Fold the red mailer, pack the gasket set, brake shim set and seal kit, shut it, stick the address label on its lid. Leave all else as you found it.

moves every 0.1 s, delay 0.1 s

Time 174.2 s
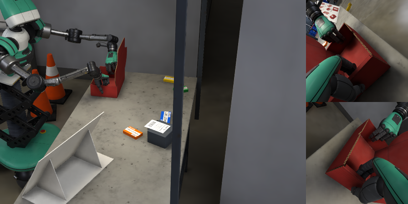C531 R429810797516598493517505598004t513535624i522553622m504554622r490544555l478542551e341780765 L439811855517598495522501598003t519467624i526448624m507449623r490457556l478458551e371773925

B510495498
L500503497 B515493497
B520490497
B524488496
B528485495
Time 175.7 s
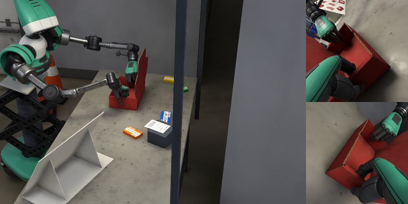C531 R461811760516598492522505598003t513535624i522553622m507554622r490544555l478542551e371780734 L475811819516599495527501596003t518466624i523447624m507449624r490457556l478458551e408773892

B521490496
B516492497
B511495498
hold
R500499502
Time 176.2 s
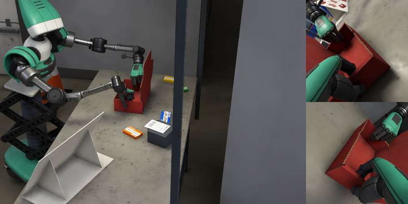C531 R468811753516598492523504597003t513535624i522553622m507554622r490544555l478542551e378780726 L482811811516599495528501596003t518466624i523447624m507449623r490457556l478458551e417773884

hold
hold
hold
Rt505537481i499492497
R499499502 L497501498t499464482i497513494m498514492 B501500500
R497499502 L496501499 B503500500
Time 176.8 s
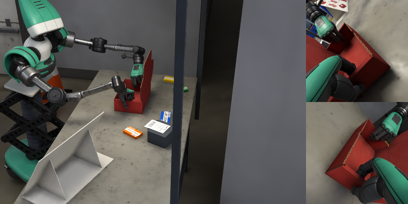C531 R468811753516598492523505597003t513535624i523553622m507554622r490544555l478542551e378780726 L482811811516599494528501596003t518466624i523448624m507449623r490457556l478458551e418774884

R496500503 L494501499 B505499500
R495500504 L493501500 B506499500
R493499504 L492501501 B508499500
R490499505 L490501501 B509499500
R489499505 L488501502 B511499501
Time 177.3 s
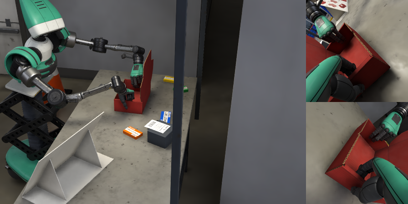C531 R468811753516598492523504597003t513535624i523553623m507554622r490544555l478542551e379782724 L482811811516599495528501596003t517466624i524447624m505449624r490457556l478458551e419775886

R488499505 L487501502 B512499501
R487499506 L485501503 B514498501
R487499506 L485501503 B515498500
R485499506 L484501503 B516498500
R485499507 L483501504 B516498500
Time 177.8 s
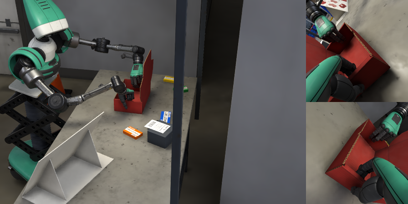C531 R468811753516598492522505597003t513535624i523553623m507554622r490544555l478542551e381785719 L482811811517598494527501596003t517466624i524447624m505449624r490457556l478458551e422777890

R484499508 L482501505 B517498501
R483499507 L482501504 B518498501
R483499507 L482501504 B518498501
R483499507 L482501504 B517498501
R483499507 L482501504 B517498501
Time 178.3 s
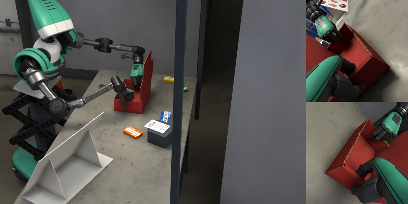C531 R468811753516598492522505597003t513535624i523553623m507554622r490544555l478542551e383789712 L482811811516598494527501596003t517466624i524447624m505449624r490457556l478458551e427778894

R484499508 L482501505 B517498500
R485499507 L483501504 B517498500
R485499506 L484501504t499464482i496514493m500515491e493497513 B516498501
R486499506 L485501504 B515498501
R487499506 L486501504 B513498500
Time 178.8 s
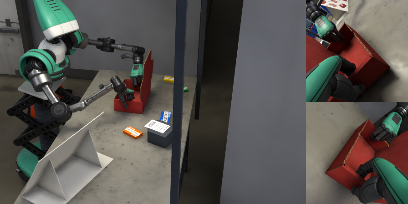C531 R468811753516598492522505597003t513535624i523553623m507554622r490544555l478542551e386792707 L482811811516598494527501596003t517466624i523447624m505449624r490457556l478458551e430778898

R488499506 L487501503 B512499500
R489499505 L488501502 B511499501
R491499504 L489501502 B510499501
R493498504 L491501501 B508499500
R494498503 L493500501 B506499500
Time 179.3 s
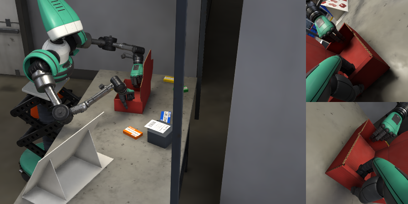C531 R468811753516598492522505598003t513535624i523553623m507554622r490544555l478542551e388793703 L482811811516599494527501596003t516466624i521447624m505449624r490457556l478458551e433778901

R495498503 L495500501 B504499500
R497499502 L496501500 B503500500
R499499502501501500500 Lt498465483i499515493
hold
hold
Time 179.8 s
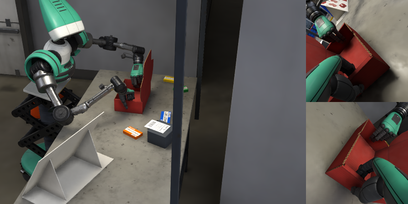C531 R468811753515598492522504597003t513535624i523554623m507554622r490544555l478542551e389793702 L482811811516599494527501596003t516466624i522447624m505449624r490457556l478458551e434777902

L498501498500501500500t498464482i496513494
hold
hold
R500499502t504532485i498493497m498490494 L498501499t499469486i497512494m500512492
R500499504t501514496i499497499m499496498 L498501500t499486496i499505498m500505497
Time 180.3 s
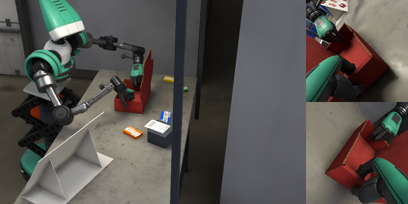C531 R468811753516598492522504597003t513535624i523553623m507554622r490544555l478542551e389794702 L482811811516598494527501596003t516466624i523447624m505449624r490457556l478458551e434777902

Rt500499500i500501500m501500500r500500501 Lt500501500i501500500m501500500
Rm501501500r500500501 Lt500501500i501499500m501499500
Rt500500499i501502500m501502500 Lt500501499i500498500m500498500
R500498500t500500499i501503500m500503500 L499499499t500500499i500497500m500497500
R500495500t500497499i501505500m500505500 L499496500t500502499i500495500m500495500
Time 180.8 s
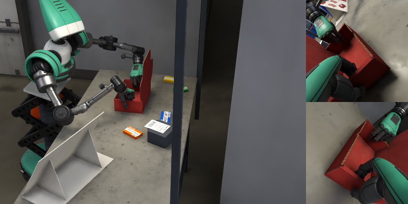C531 R468811754515599493522504597009t513531624i523555623m508555622r490543556l478542551e389794702 L481811811516599494528501596009t516471624i524446624m505447624r490457556l478458551e434777902

R500491500t501491500i500513502m500512502r500498503l500499501 L499491500t500507500i500489501m500487501r500502504l500500503
R498483501t502485500i500519503m499517503r500499503l501497503 L498482501t499513500i500484501m501482501r500501504l501502505
R496474501t502489500i500516502m499515502r500498506l501497504 L497474501i500484501m501483501r500503504l501503504
R495465501i500508500m499509501r500499503l501499505 L496465501t500506501r500503504l501502504
R495462501t500499500i500502500l500500504 L494462501t500501500i500495500r500502504l500501504
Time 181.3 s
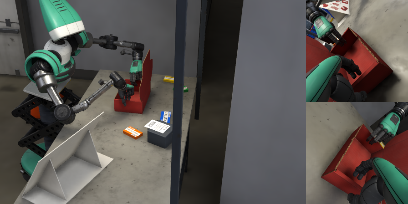C531 R467803755516599493523504597042t515517624i524575625m507574625r490541561l479539555e391792702 L480803812516598494528501596041t515483624i524427625m506427625r490460561l478461556e435776902

R496473501r500500502 L496473501m500498500r500500502l500500503
R498488500l500500502 Lr500500502
Rr500500502 Lr500499502
Rr500500502
Rr500500502
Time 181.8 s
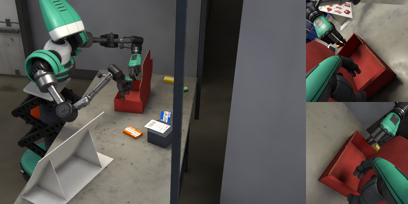C531 R466794755515599493523504597044t515517624i524576625m507576625r490541563l478539559e394788701 L479795812516599494528501596044t515482624i524424625m506424625r490460565l478461559e436773902

L499499500
Rr500499501
R499499499r500499501
hold
hold
R499499500
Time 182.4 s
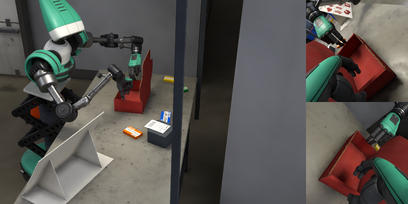C531 R466793755515599493523504597044t515517624i524576625m507576625r490540566l478539559e394788701 L479794812516599494528501596044t515482624i524424625m506424625r490460566l478461559e436773902

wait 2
R497495475503509502500t500496500i500505500m500505500 L504488506498493502500
R495490450506518504500t500490500i500511500m500511500 L508476511497486504500
R493487435508523504500t500486500i500515500m500515500 L510468514496482505500
R495488436508523504500t500489500 L509468513496482505500
R506490438508524505500 L510468515495482504500
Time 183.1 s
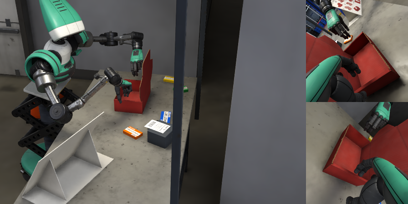C531 R464790739511599497541499591063t515508624i524587626m507586625r490540566l478539559e386787695 L482787815513599493512506599044t515482624i524424625m506424625r490460566l478461559e435770904

R520492443508525506500 L511469515496482504500
R535496450507525506500 L511469515496482505500e496486509
R546498457507524505500 L511469514496483505500
R553500464507524504500 L511469515495483505500
R556501473507525504500 L510469515495482504500
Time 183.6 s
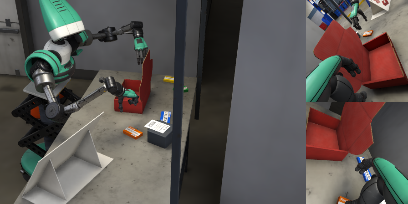C531 R475787712502600509576493565075t515502624i524592625m507592625r490540566l478539559e386782692 L487771822508599488480513597044t515482624i524424625m506424625r490460566l478461559e433764909

R555503497507525504500 L510469515496482504500
R553503521507525504500 L509469515496482505500
R551504537506524504500 L510469515496482505500
R550504543506524504500 L510469515496482504500
R549505545506524504500 L510469514496483504500
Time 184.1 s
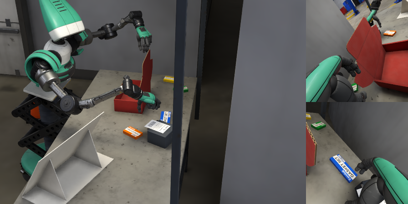C531 R502788712500598522596494526075t515502624i524592625m507592625r490540566l478539559e403776702 L492755830504598483450517585044t515482624i524424625m506424625r490460566l478461559e432759910

R547507543506523504500 L510469514495483505500
R539520536505518503500 L509469514495482505500
R528532527503513501500 L509471514496483504500
R514527515501507500500 L506481508498489502500
R505511507 L502492502
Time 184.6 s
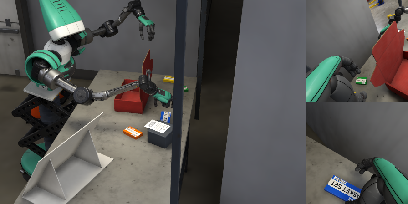C531 R523796730503595531600500492075t515502624i524592625m507592625r490540566l478539559e416774718 L497740837503597476425518564044t515482624i524424625m506424625r490460566l478461559e434753909

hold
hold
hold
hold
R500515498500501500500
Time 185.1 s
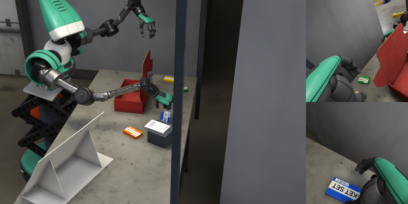C531 R524799732504595531599499490075t515502624i524592625m507592625r490540566l478539559e416775719 L498738837503597475423518561044t515482624i524424625m506424625r490460566l478461559e435752908

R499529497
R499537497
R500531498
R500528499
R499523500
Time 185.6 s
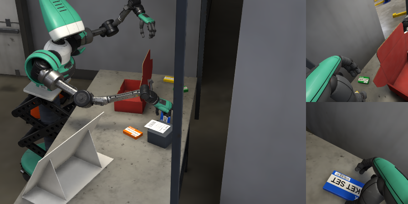C531 R524812731504595531599499489075t515502624i524592625m507592625r490540566l478539559e415780720 L498738837503597476423518561044t515482624i524424625m506424625r490460566l478461559e435753908

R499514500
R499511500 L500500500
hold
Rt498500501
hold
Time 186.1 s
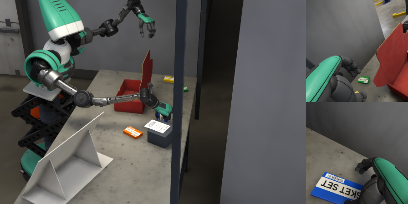C531 R524815730504595532599500489075t517502624i524592625m507592625r490540566l478539559e415780721 L497738837503597475423518561044t515482624i524424625m506424625r490460566l478461559e435752908

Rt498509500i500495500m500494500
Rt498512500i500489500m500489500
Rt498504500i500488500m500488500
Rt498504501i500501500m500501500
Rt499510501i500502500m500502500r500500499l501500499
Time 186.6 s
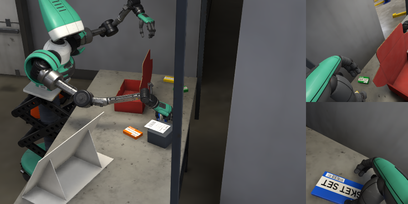C531 R524815730503595532599500489064t517503624i524582625m507582625r490540566l478539559e415780721 L497738837503597475423518561044t515482624i524424625m506424625r490460566l478461559e435753908

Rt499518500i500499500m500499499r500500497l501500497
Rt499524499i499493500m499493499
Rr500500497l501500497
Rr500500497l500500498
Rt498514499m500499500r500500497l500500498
